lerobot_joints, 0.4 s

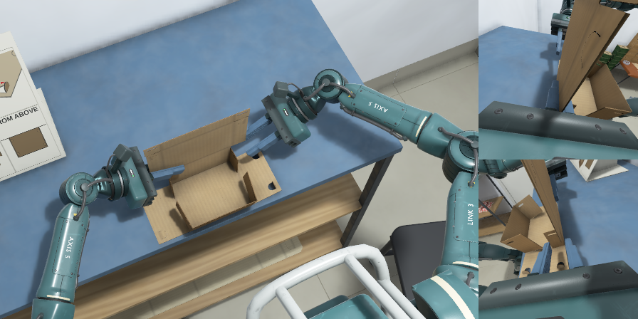R joints 85 41 -96 72 -30 59 -83, 555 -99 65, -2 86 -50, 100 2 0, 28. L joints 61 35 -57 75 -56 62 -73, 559 61 76, 4 -93 -38, -100 -2 -7, 1. Torso joints 265. Base. Camera 2 177 1262, 40 -18 -90, -40 -92 1
{"right_j1.pos": 85.4, "right_j2.pos": 40.8, "right_j3.pos": -95.6, "right_j4.pos": 72.1, "right_j5.pos": -30.4, "right_j6.pos": 59.4, "right_j7.pos": -82.6, "right_grip.pos": 25, "left_j1.pos": 61.3, "left_j2.pos": 35.2, "left_j3.pos": -57.3, "left_j4.pos": 75.1, "left_j5.pos": -56.4, "left_j6.pos": 62.2, "left_j7.pos": -72.6, "left_grip.pos": 1, "t1.pos": 265.0, "forward.pos": 0.0, "left.pos": 0.0, "turn_left.pos": 0.0}

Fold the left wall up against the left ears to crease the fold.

{"right_j1.pos": 80.1, "right_j2.pos": 39.1, "right_j3.pos": -90.7, "right_j4.pos": 67.0, "right_j5.pos": -25.0, "right_j6.pos": 61.6, "right_j7.pos": -89.1, "right_grip.pos": 25, "left_j1.pos": 61.2, "left_j2.pos": 35.1, "left_j3.pos": -57.2, "left_j4.pos": 75.1, "left_j5.pos": -56.4, "left_j6.pos": 62.2, "left_j7.pos": -72.7, "left_grip.pos": 0, "t1.pos": 265.0, "forward.pos": 0.0, "left.pos": 0.0, "turn_left.pos": 0.0}
